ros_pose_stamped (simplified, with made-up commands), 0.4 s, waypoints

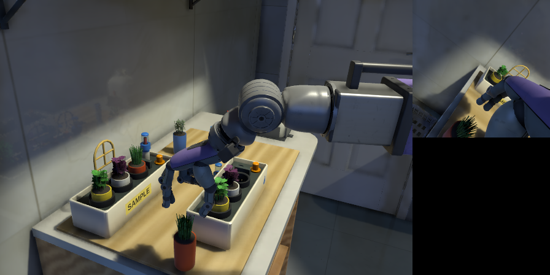R 592 389 152, -2 8 -100, 96 28 0, 55, tips 15 12 122, 24 83 123, 6 82 123, -8 31 78, -18 32 70. Camera 230 766 519, 59 -70 -41, -75 -66 3
pose: {position: {x: 0.5920, y: 0.3888, z: 0.1517}, orientation: {x: -0.598, y: -0.800, z: -0.027, w: 0.032}}
gripper: {position: 0.0553}
thumb: {thumb_x: 0.0149, thumb_y: 0.0122, thumb_z: 0.1222}
index: {index_x: 0.0239, index_y: 0.0828, index_z: 0.1232}
middle: {middle_x: 0.0058, middle_y: 0.0823, middle_z: 0.1231}
ring: {ring_x: -0.0084, ring_y: 0.0314, ring_z: 0.0780}
little: {little_x: -0.0181, little_y: 0.0322, little_z: 0.0701}

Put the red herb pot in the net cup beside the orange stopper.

pose: {position: {x: 0.5926, y: 0.3894, z: 0.0779}, orientation: {x: -0.598, y: -0.800, z: -0.024, w: 0.036}}
gripper: {position: 0.0556}
thumb: {thumb_x: 0.0149, thumb_y: 0.0115, thumb_z: 0.1221}
index: {index_x: 0.0238, index_y: 0.0824, index_z: 0.1232}
middle: {middle_x: 0.0057, middle_y: 0.0823, middle_z: 0.1230}
ring: {ring_x: -0.0085, ring_y: 0.0311, ring_z: 0.0772}
little: {little_x: -0.0176, little_y: 0.0321, little_z: 0.0709}
